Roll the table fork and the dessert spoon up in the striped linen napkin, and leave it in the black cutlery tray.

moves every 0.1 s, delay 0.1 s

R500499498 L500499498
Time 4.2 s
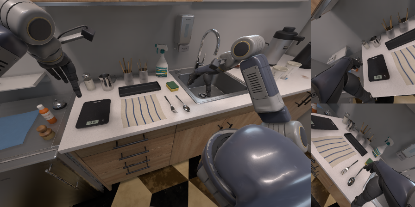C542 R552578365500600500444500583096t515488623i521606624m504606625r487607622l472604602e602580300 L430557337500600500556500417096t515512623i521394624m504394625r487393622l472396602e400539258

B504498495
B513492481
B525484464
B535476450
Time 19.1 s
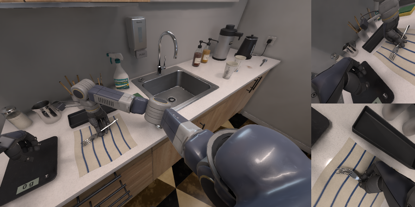C541 R433623331530576443465565567000t514541624i521549625m505550625r487546621l473549610e504581330 L392601296500600500532500405022t515472625i521435625m504435625r488434622l472432609e378578201

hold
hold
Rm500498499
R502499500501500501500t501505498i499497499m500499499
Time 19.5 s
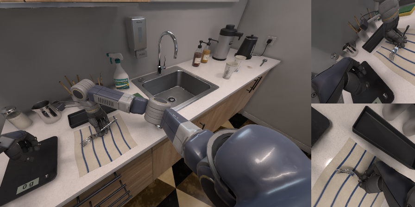C541 R433623331530576443465565567000t514541625i522548625m504550625r487546621l473549610e504581330 L392601296500600500532500405022t515472625i521435625m504435625r488434622l472432609e378578201

R502498499503500502500t500501500i499500500m500501500
R502497499505500503500t500499500i500502500m500502500r500501500l500501500
R502497499506501503500t500498500i500502501m500503501r500503500l500503500
R502497499507501503500t500497500i501504501m500504500r500505500l500504500
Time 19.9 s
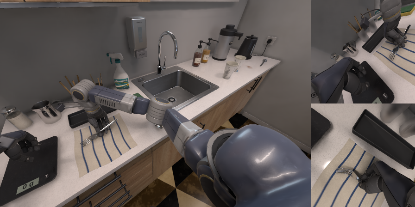C541 R433623331528580447463560571000t513539625i521549625m504551625r487546621l473550610e505582331 L392601296500600500532500405022t515472625i521435625m504435625r488434622l472432609e378578201

R502496499506500503500t501495500i500509501m500506500r500507500l500507500
R502497499505500503500t501487500i501517500m500514500r500517501l500515500e505499503
R501498499504500503500t501486500i500518500m500515501r500519500l500518500
R501498499503500502500t501490499
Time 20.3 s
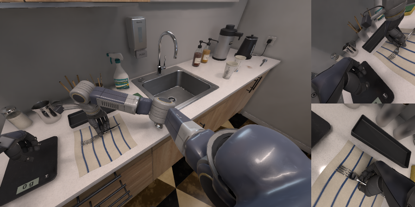C541 R433621331523586455460551576023t514527625i522565626m504565625r487563622l473565610e509582332 L392601296500600500532500405022t515472625i521435625m504435625r488434622l472432609e378578201

Rm500505500r500507500l500507499
Rt500499500r500503500
Ri499500499
Rl500501500
hold
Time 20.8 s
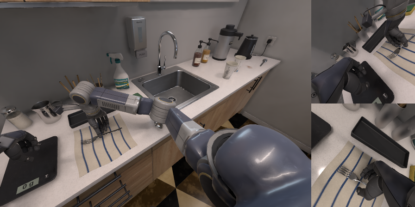C541 R433621331523587456460550577032t515523625i521570625m504570625r487571621l473572609e509582332 L392601296500600500532500405022t515472625i521435625m504435625r488434622l472432609e378578201

hold
R502487499
R503475500500499500500
R509473502501494502500
R517479504501488504500
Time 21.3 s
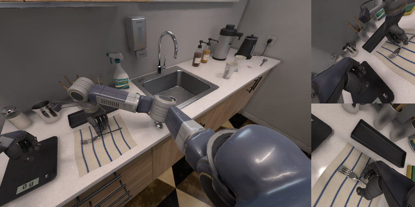C541 R433616331523587456460550577032t515523625i521570625m504570625r487571621l473573609e508580333 L392601296500600500532500405022t515472625i521435625m504435625r488434622l472432609e378578201

R528489508501480507500e533503511
R537499511502474509500e546511511
R541503512502471510500
R541503512502471510500
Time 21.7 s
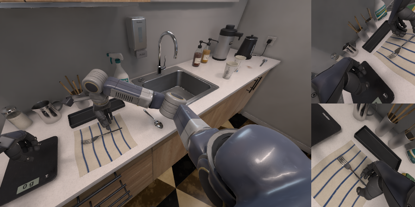C541 R444611335526590465435543563032t515523625i521570625m504570625r487571621l473573609e522581337 L392601296500600501532500405022t515472625i521435625m504435625r488434622l472432609e378578201

R541503512502471509500
R541503511502470509500
R540503511502470510500
R541503512502471510500e537512489
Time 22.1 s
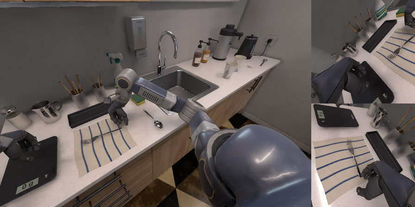C541 R462613341524595480409529528032t515523625i521570625m504570625r487571621l473573609e543590336 L392600296500600500532500405022t515472625i521435625m504435625r488434622l472432609e378578201

R541503512502471509500
R541503512502471509500
R541504512502470509500
R541503512502470509500
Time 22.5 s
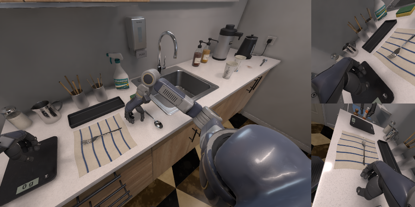C541 R479614347516598492402514486032t515523625i521570625m504570625r487571621l473573609e558596330 L392601296500600500532500405022t515472625i521435625m504435625r488434622l472432609e378578201

R540503512502471509500e518500493
R537503511502474509500e521490496
R527502508502481506500e517486499
R516501505501489503500e510489501
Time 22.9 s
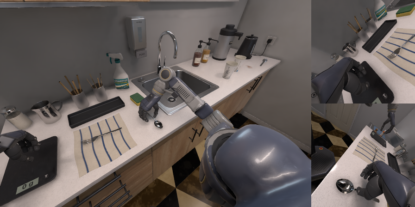C541 R496616353503600499416502446032t515523625i521570625m504570625r487571621l473573609e568596326 L392600296500600500532500405022t515472625i521435625m504435625r488434622l472432609e378578201

R507500502500494501500e505492502
R503499500e503493502
Re502496501
hold
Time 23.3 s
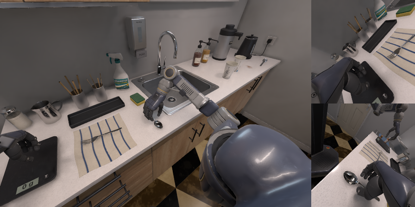C541 R501617354500600500422500437032t515523625i521570625m504570625r487571621l473573609e571592326 L392601296500600500532500405022t515472625i521435625m504435625r488434622l472432609e378578201

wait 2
R500500499
hold
R499500499
R499500498
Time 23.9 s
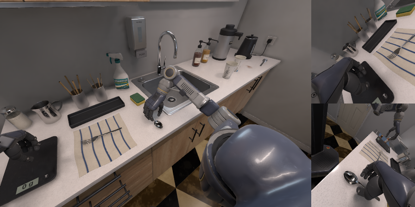C541 R501616354500600500422500437032t515523625i521570625m504570625r487571621l473573609e571592326 L392600296500600500532500405022t515472625i521435625m504435625r488434622l472432609e378578201

hold
hold
hold
R499507500
R498515500
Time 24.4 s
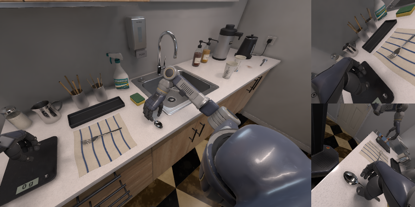C541 R500617354500600500422500437032t515523625i521570625m504570625r487571621l473573609e571592326 L392600296500600500532500405022t515472625i521435625m504435625r488434622l472432609e378578201

R498517499501499501500
R499514499
R500508499
hold
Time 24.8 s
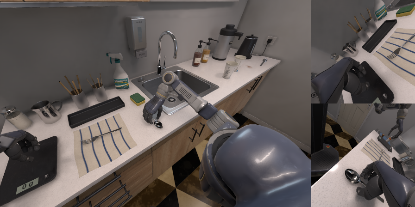C541 R499623354499600500423500436032t515523625i521570625m504570625r487571621l473573609e571596325 L392600296500600500532500405022t515472625i521435625m504435625r488434622l472432609e378578201

hold
hold
Rt500506500i500496500m500495500r500495500l500495500
hold
Ri500496500m500495500r500495500l500495500
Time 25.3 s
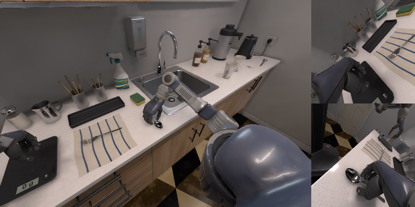C541 R499624355500600501423500436031t515523625i521569625m504569625r487570621l473572609e570596325 L392600296500600500532500405022t515472625i521435625m504435625r488434622l472432609e378578201

R500500499t500506499i500496500m500495500r500495500l500495500
Rt501506499i500496500m500495500r500495500l500495500
R500499499i500496500m500495500r500495500l500495500
Rt500503500i500496500m500495500r500495500l500495500
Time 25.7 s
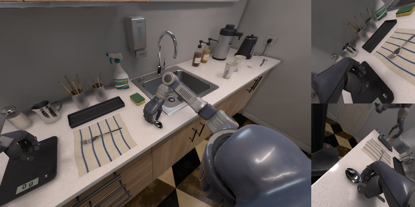C541 R499624355500600501423500436018t515530624i521564625m504562625r487563622l472565609e570596325 L392600296500600500532500405022t515472625i521435625m504435625r488434622l472432609e378578201

Rt500503500i500496500m500495500r500495500l500495500
Ri500496500m500495500r500495500l500495500
Rt500503500i500496500m500495500r500495500l500495500
Rt500503500i500496500m500495500r500495500l500495500
